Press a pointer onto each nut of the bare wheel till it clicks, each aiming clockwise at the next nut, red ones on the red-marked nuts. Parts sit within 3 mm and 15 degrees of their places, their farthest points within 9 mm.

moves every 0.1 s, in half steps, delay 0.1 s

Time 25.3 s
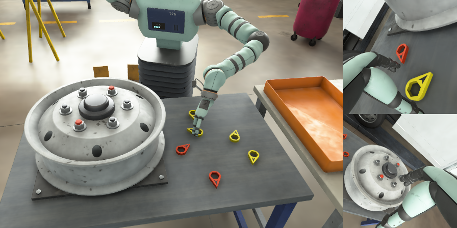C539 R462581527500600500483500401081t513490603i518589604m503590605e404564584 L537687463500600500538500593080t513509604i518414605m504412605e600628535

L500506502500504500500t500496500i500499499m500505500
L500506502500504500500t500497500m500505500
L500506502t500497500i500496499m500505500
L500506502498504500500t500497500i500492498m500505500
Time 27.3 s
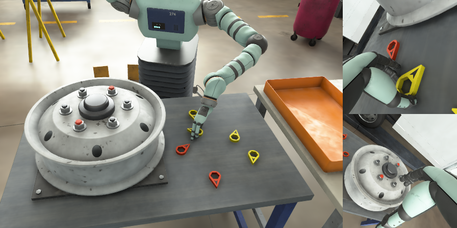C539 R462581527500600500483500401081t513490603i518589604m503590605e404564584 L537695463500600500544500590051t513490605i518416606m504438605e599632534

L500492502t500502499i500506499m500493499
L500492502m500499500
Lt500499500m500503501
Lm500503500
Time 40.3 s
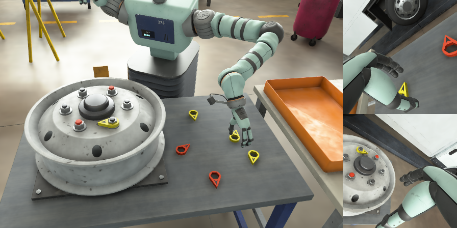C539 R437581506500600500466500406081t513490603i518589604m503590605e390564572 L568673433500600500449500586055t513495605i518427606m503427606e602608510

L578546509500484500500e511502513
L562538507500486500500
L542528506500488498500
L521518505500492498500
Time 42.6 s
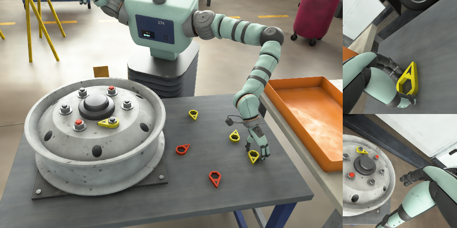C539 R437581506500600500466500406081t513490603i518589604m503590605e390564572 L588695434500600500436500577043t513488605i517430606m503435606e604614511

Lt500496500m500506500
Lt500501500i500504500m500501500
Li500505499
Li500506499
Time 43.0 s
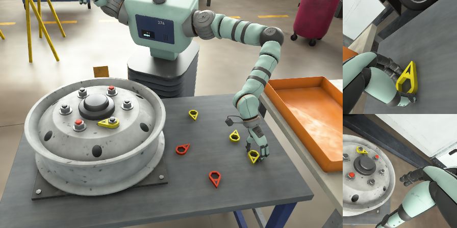C539 R437581506500600500466500406081t513490603i518589604m503590605e390564572 L588695434500600500436500577037t513486605i517433606m503439606e604614511

Li500506500
Lt500498499i500501500m501502499
Lt500491499i500503500m501504499
Lt501485498i500506499m500505499
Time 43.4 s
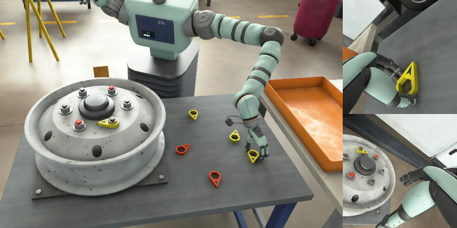C539 R437581506500600500466500406081t513490603i518589604m503590605e390564572 L588695434500600500436500577037t513488605i517438606m503440605e604614511

Lt501484497i500509498m500505498
Lt501484497i500510498m500507498
L501496502
Li500510498
Lt501484497
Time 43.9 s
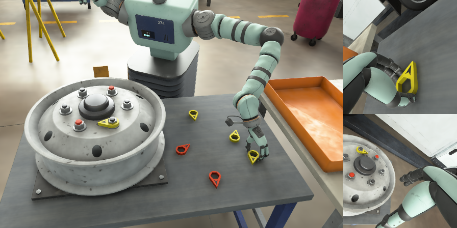C539 R437581506500600500466500406081t513490603i518589604m503590605e390564572 L588695434500600500436500577034t513486604i518438605m503441605e604614511

hold
hold
L495480503
L491460504t501486498i499509499
L478442505t501487498i499508498m500506498
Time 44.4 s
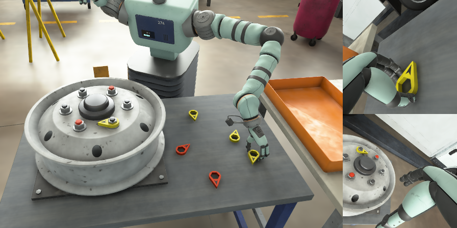C539 R437581506500600500466500406081t513490603i518589604m503590605e390564572 L588694434500600500436500577034t513486604i518438605m503441605e604613511

L463428507t501488498
L446424509i500507499m500505499
L434424510500502498500
L425428510t500488498
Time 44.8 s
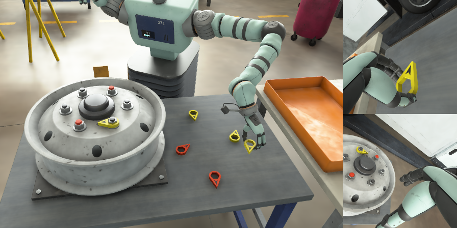C539 R437581506500600500466500406081t513490603i518589604m503590605e390564572 L580680435500600500436500577034t513486604i517438605m503441605e604609513

L419434510500502500500i500507499
L413440511t500489499e467488469
L411444510500502500500
L408446512
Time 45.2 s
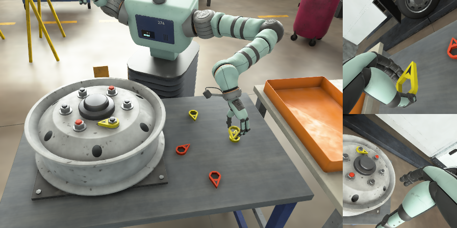C539 R437581506500600500466500406081t513490603i518589604m503590605e390564572 L563666437500600500437500578034t513486604i517438606m503441606e600606508

L408450514
L406454513500502500500
L404456513
L404458513500502500500
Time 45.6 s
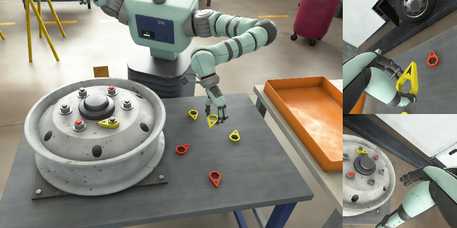C539 R437581506500600500466500406081t513490603i518589604m503590605e390564572 L543655439501600500438501579034t513487605i517438606m503441606e590603500

L404460513
L404464513500502500500
L404466513
L402466512500502502500
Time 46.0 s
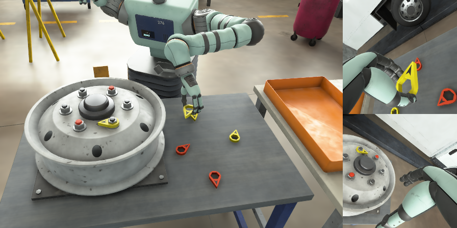C539 R437581506500600500466500406081t513490603i518589604m503590605e390564572 L524648441501600500439501579034t513487605i517438606m503441606e575600493

L401468514i500506499
L401470514500502500500t501489498
L401470514
L401474514500502502500
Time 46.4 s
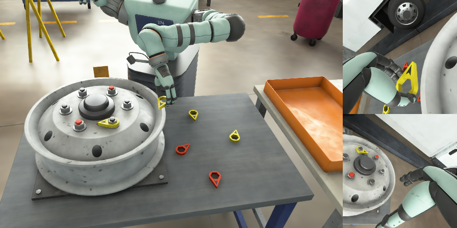C539 R437581506500600500466500406081t513490603i518589604m503590605e390564572 L500641444501600500440500580034t513487605i518438606m503441606e556595489

L401476514
L413480511500502500500
L427486510
L448494510498502501500
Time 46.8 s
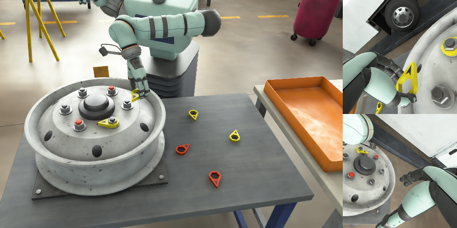C539 R437581506500600500466500406081t513490603i518589604m503590605e390564572 L479636446501600501441500581034t513486605i518438606m503441606e536592490

L469500507498502501500
L489498503
L500498502
hold
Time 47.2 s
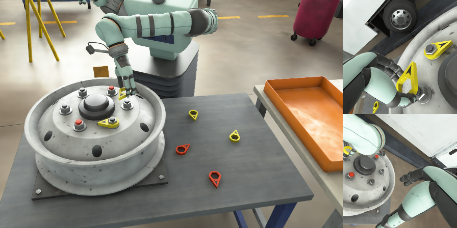C539 R437581506500600500466500406081t513490603i518589604m503590605e390564572 L470636447501600500442501581034t513486605i518438606m503441606e528592491

hold
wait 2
L504496501
hold
hold
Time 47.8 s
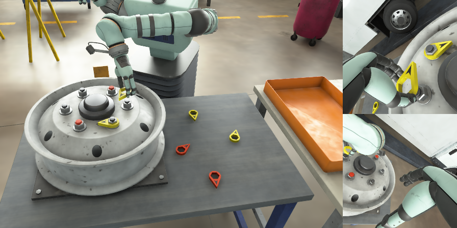C539 R437581506500600500466500406081t513490603i518589604m503590605e390564572 L470636447501600500442501581034t513486605i518438606m503441606e528592491

hold
L505514503t501484497i500509498m500506498
L507530504t501479496i500512497m500508498
L505536503
L503536503t501478495i499513497m501508497
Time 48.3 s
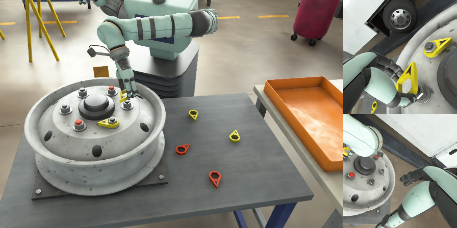C539 R437581507500600500466500406081t513490603i518589604m503590605e390564572 L471639447501600500442501581034t513486605i518438605m503441605e529594490

L503530503
L501524504e500524494
Le497520495
L501502502
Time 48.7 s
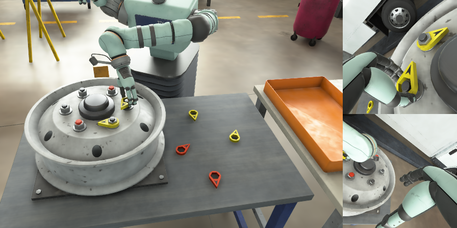C539 R437581506500600500466500406081t513490603i518589604m503590605e390564572 L471647447501600500442501581033t513486605i517439605m504442605e529598489

hold
hold
L501506502500502500500t501475494i500515496m500509497
L501516502t502468490i500519494m500512496
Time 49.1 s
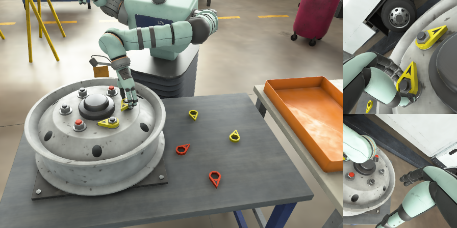C539 R437581506500600500466500406081t513490603i518589604m503590605e390564572 L471648447501600500442501581033t513486605i517439605m504442605e529599489

L504520501i500520494
L503520503t503467490
L501524502
L502530500502500500500t502468489
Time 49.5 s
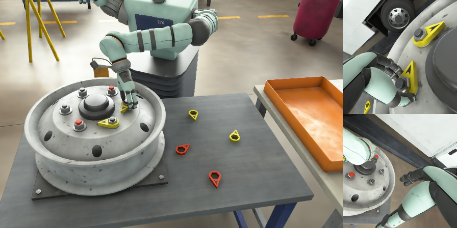C539 R437581507500600500466500406081t513490603i518589604m503590605e390564572 L471650447501600499442501582032t513485605i518439605m504442605e529600488

L502530500
hold
L502518500
L502508500
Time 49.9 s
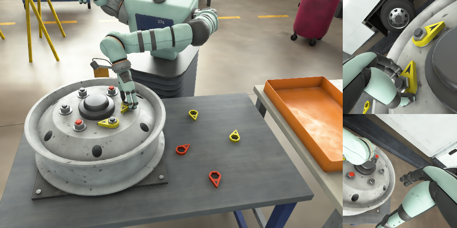C539 R437581507500600500466500406081t513490603i518589604m503590605e390564572 L471651447500600499442501582032t513485604i518439605m504441605e529601488

L502500500
L503494503
L503494503
hold
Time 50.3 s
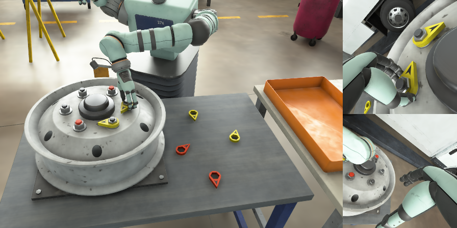C539 R437581506500600500466500406081t513490603i518589604m503590605e390564572 L471650447500600500442500582032t513486604i518439605m504442605e529600488

hold
L503498503t501483497i500510498m500506498
Lt499500500i500501500m500501500
L501500502500500502500t500501500i500499500m500499500
L501500502t500501500i500498500m500498500
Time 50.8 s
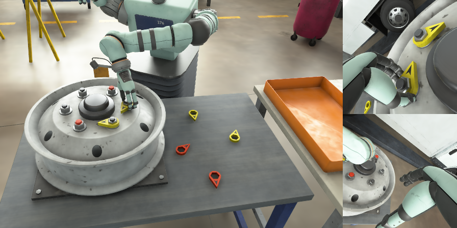C539 R437581507500600500466500406081t513490603i518589604m503590605e390564572 L471650447500600500442500582034t513487604i518438605m504441605e530600488

Lt500501500i500498500m500498500
Lt500502500i500498500m500497500
Lt500506500i500492500m500490500
Lt500507500i500490500m500488500
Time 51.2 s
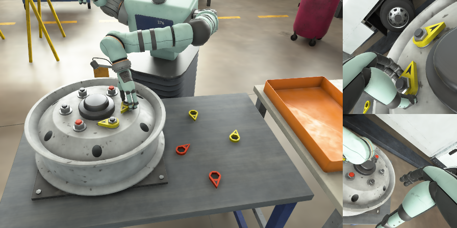C539 R437581507500600500466500406081t513490603i518589604m503590605e390564572 L471650447500600500442500582038t513489604i518436605m504439606e530600488

Lt500505500i500493500
Lt500502500
L501490502
L501482502
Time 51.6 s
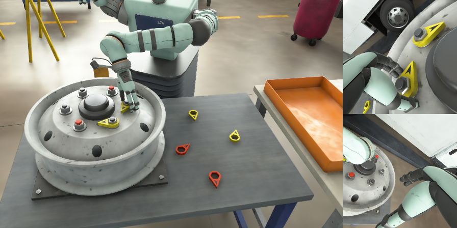C539 R437581506500600500466500406081t513490603i518589604m503590605e390564572 L471650447500600500442500582055t513495604i518427605m503427606e530600488

L505472503500508498500t500499500
L507460506500520498500
L514454512500530500500
L524454519500536502500
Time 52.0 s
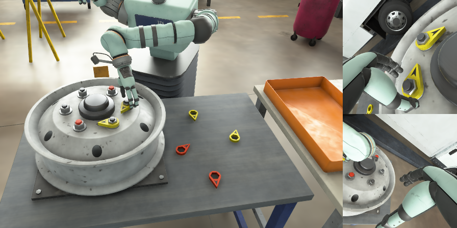C539 R437581506500600500466500406081t513490603i518589604m503590605e390564572 L472645448501600500448500586055t513494604i518427605m503427606e532597489

L533462525500538500500
L540470529500538500500
L544480532500538500500
L545490534500538500500e575524498
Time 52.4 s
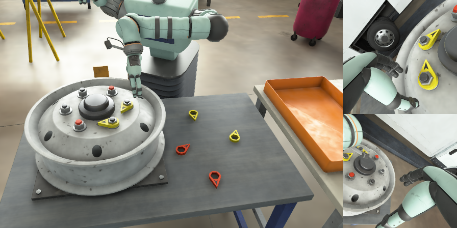C539 R437581507500600500466500406081t513490603i518589604m503590605e390564572 L478637452500600499474501597054t513494604i518427605m503427606e547595488

L547496535502538499500
L547502535502538499500
L545506534502538500500
L545508534502538500500
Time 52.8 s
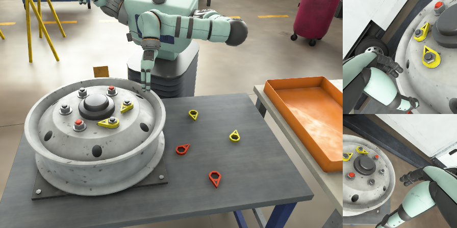C539 R437581506500600500466500406081t513490603i518589604m503590605e390564572 L487636459500600499500501600054t513494604i518427605m503427606e564600489

L545512534502538499500
L543514534500538498500
L541516533500538500500
L542518531502536500500
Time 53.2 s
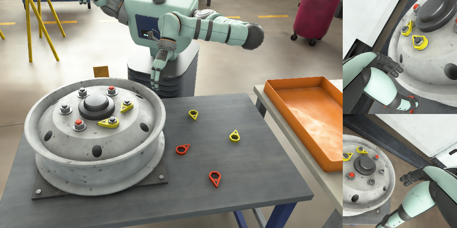C539 R437581506500600500466500406081t513490603i518589604m503590605e390564572 L497639466500600499529500596054t513494604i518427605m503427606e580605494

L542520531502538500500
L542520531502538500500
L542522531500538498500
L540524531500538498500
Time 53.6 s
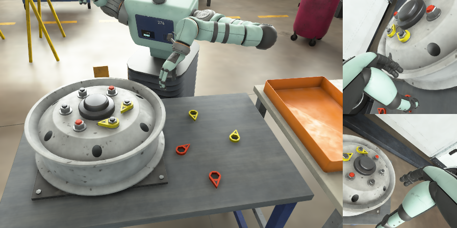C539 R437581506500600500466500406081t513490603i518589604m503590605e390564572 L506644472500600499555501583054t513494604i518427605m504427606e595608503

L538526530502538500500
L536528530502538500500
L536530528500538500500
L534530527500538500500
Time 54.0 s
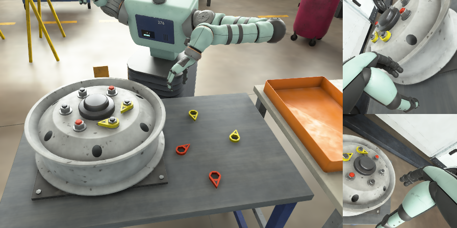C539 R437581506500600500466500406081t513490603i518589604m503590605e390564572 L515651480500600500579500561054t513494604i518427605m504427606e605606515

L534532527500540498500
L532534527500540498500
L531536524500538500500
L531538524500538500500
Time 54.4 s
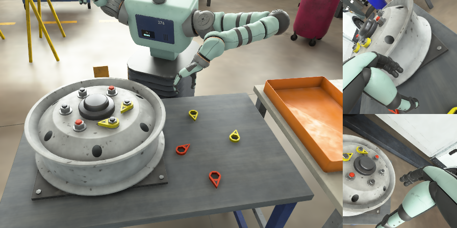C539 R437581506500600500466500406081t513490603i518589604m503590605e390564572 L523658485500600500593500536054t513494604i518427605m504427606e610601524

L529540524500540498500
L528540521500540498500
L526542521500540500500
L522544518500540500500
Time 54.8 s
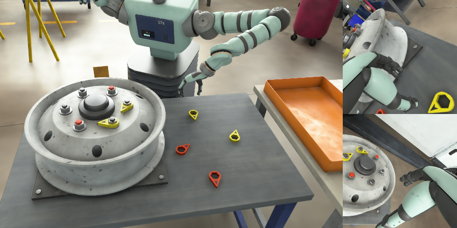C539 R437581506500600500466500406081t513490603i518589604m503590605e390564572 L529666489500600500599500511054t513494604i518427605m504427606e611601527

L519548515498538500500
L515550514498538500500
L512546511500538498500
L506540508500538498500
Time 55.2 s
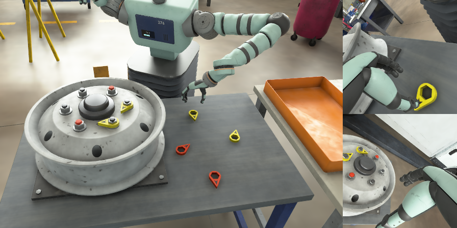C539 R437581506500600500466500406081t513490603i518589604m503590605e390564572 L534679493499600500598501478054t513494604i518427605m504427606e611606524

L503530505500534500500
L501518502498528500500
L501508502499518498500
hold
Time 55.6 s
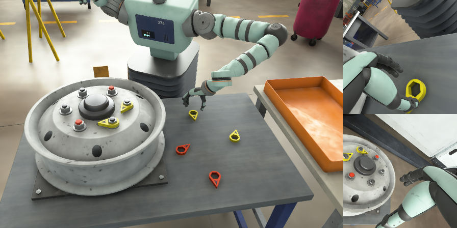C539 R437581506500600500466500406081t513490603i518589604m503590605e390564572 L535686494500600500589500454054t513494604i518427605m504427606e610614519

hold
L500496502500500500500
hold
L498502501t500496500i500503500m500503500
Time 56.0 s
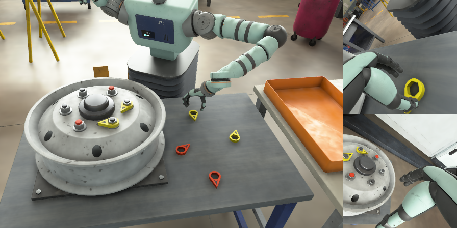C539 R437581506500600500466500406081t513490603i518589604m503590605e390564572 L535687494500600500587500451054t513494604i518427605m504427606e609615518

L495516503t500495500i500505500m500505500
L495528503500500502500t500495500i500505500m500505500
L497530503t500495500i500505500m500505500
L497524503i500505500m500505500
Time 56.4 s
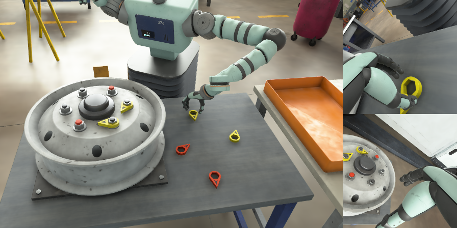C539 R437581506500600500466500406081t513490603i518589604m503590605e390564572 L534692494499600500587501451045t513490604i518432605m504432606e609617517

L500514502t499496500i500505500m500506500
L500504502t499496500i500505500m500506500
Lt500496500i500505500m500506500
Lt500501500i500501500m500506500
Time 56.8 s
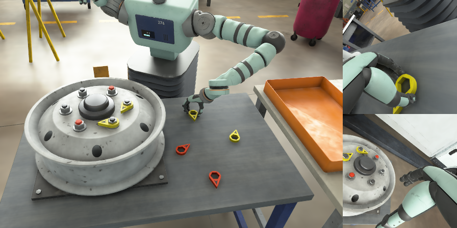C539 R437581506500600500466500406081t513490603i518589604m503590605e390564572 L534695494499600500587501451035t512486605i518437605m504438606e609620516

Lt500496499i500502499m500501499
Lt501489499i500505499m500502499
Lt501483497i500509498m500503498
Lm500505498
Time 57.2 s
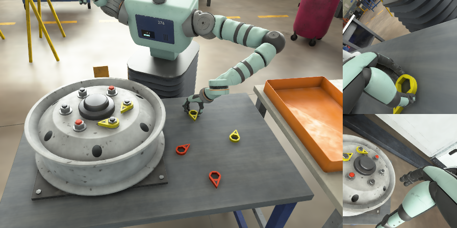C539 R437581506500600500466500406081t513490603i518589604m503590605e390564572 L534695494499600500587501451034t513485604i518438605m504439606e609620516

Lt501484497i499511498m500507498
Lt501485497
hold
hold
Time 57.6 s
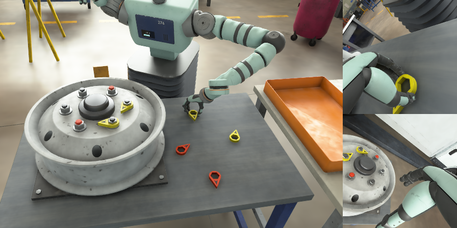C539 R437581506500600500466500406081t513490603i518589604m503590605e390564572 L534695494499600500587501451032t513485604i517439605m503440605e609620516

L498498501
hold
L498496501
Le495500495
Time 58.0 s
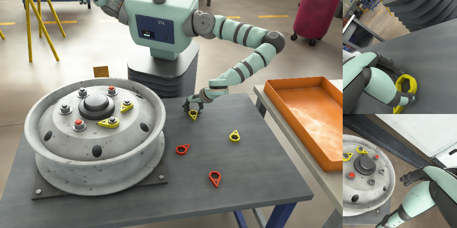C539 R437581506500600500466500406081t513490603i518589604m503590605e390564572 L534695494499600500587501451032t513485604i517439605m503440605e608620516

hold
hold
L499488504t500486497i500509498m500505499
L499472504499500498500t500487498
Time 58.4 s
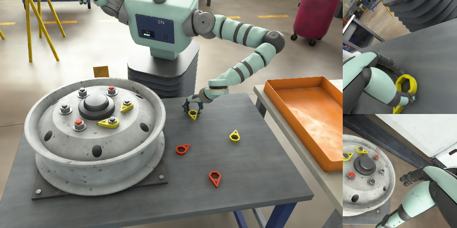C539 R437581506500600500466500406081t513490603i518589604m503590605e390564572 L534695494499600500587501451032t513485604i517439605m503440605e608620516

L496448501499494498500t500488498i500508499m500504499
L490426499500482500500i500507499
L480412497500474500500t501489498
L468404494500468500500
